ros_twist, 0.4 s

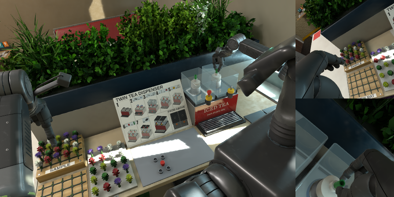R 618 -474 1081, 2 2 -100, 99 -12 1, 3, tips 15 33 124, 16 57 126, 6 45 63, -10 43 56, -22 42 51. L 378 463 1313, 0 0 -100, -100 0 0, 96, tips 15 12 123, 21 -106 124, 4 -106 125, -13 -107 122, -28 -104 102. Base. Camera -143 393 1670, 74 -36 -56, -51 -85 -13

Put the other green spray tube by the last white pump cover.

right_twist: {linear: {x: 0.000, y: 0.000, z: 0.000}, angular: {x: 0.00, y: 0.00, z: 0.00}}
right_gripper: {position: 0.008}
right_thumb: {thumb_x: 0.000, thumb_y: -0.015, thumb_z: 0.001}
right_index: {index_x: -0.003, index_y: 0.014, index_z: 0.001}
right_middle: {middle_x: 0.000, middle_y: 0.000, middle_z: 0.000}
right_ring: {ring_x: 0.000, ring_y: 0.000, ring_z: 0.000}
right_little: {little_x: 0.000, little_y: 0.000, little_z: 0.000}
left_twist: {linear: {x: 0.000, y: 0.000, z: 0.000}, angular: {x: 0.00, y: 0.00, z: 0.00}}
left_gripper: {position: 0.096}
left_thumb: {thumb_x: 0.000, thumb_y: 0.000, thumb_z: 0.000}
left_index: {index_x: 0.000, index_y: 0.000, index_z: 0.000}
left_middle: {middle_x: 0.000, middle_y: 0.000, middle_z: 0.000}
left_ring: {ring_x: 0.000, ring_y: 0.000, ring_z: 0.000}
left_little: {little_x: 0.000, little_y: 0.000, little_z: 0.000}
cmd_vel: {linear: {x: 0.000, y: 0.000}, angular: {z: 0.000}}
